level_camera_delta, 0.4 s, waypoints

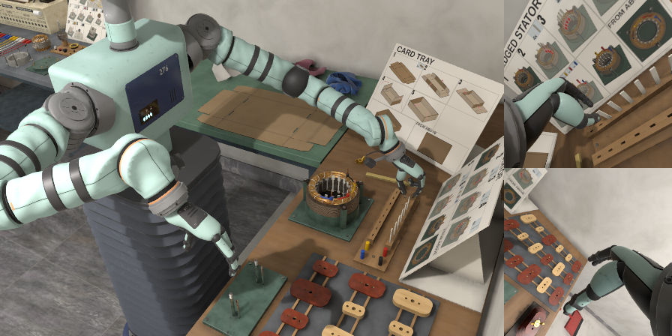R -113 600 541, 0 100 0, 85 0 -52, 81, tips 13 -10 103, 18 89 104, 3 90 105. L 372 878 989, 5 100 -3, -89 6 45, 7, tips 12 -25 104, 13 -53 105, 5 -37 62. Base. Camera 1765, -4 61 79, 100 7 0

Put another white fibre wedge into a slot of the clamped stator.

R500500500t500500500 L502515499500500500494t500496500i500504500m500500500 B500500500
